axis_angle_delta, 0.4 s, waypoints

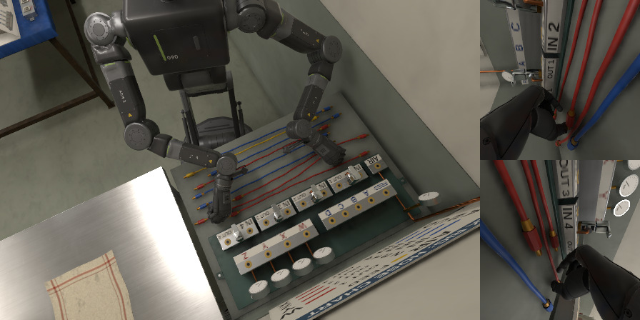R 535 -5 13, 23 -68 -69, 95 32 0, 8, tips 16 30 124, 16 63 126, 6 44 74, -10 40 66, -21 39 60. L 362 505 12, -23 68 -69, -95 -32 -1, 13, tips 13 -28 125, 15 -67 126, 6 -43 74, -10 -40 66, -21 -39 59. Base. Camera 759 140 1076, -38 -1 -93, 13 99 -7

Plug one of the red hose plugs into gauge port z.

right position: 0.7 -1.7 1.5; rotation: 0.94 -0.27 -0.19 0.1; gripper: 0.0; thumb: 0.0 0.7 0.0; index: 0.1 -1.0 0.0; middle: 0.0 0.0 0.0; ring: 0.0 0.0 0.0; little: 0.0 0.0 0.0
left position: -0.1 -0.1 -0.4; rotation: -0.75 0.65 -0.13 0.6; gripper: 0.0; thumb: 0.4 -0.2 0.0; index: 0.1 0.5 -0.1; middle: 0.0 0.0 0.0; ring: 0.0 0.0 0.0; little: 0.1 0.0 -0.1
base: 0.0 0.0 0.0
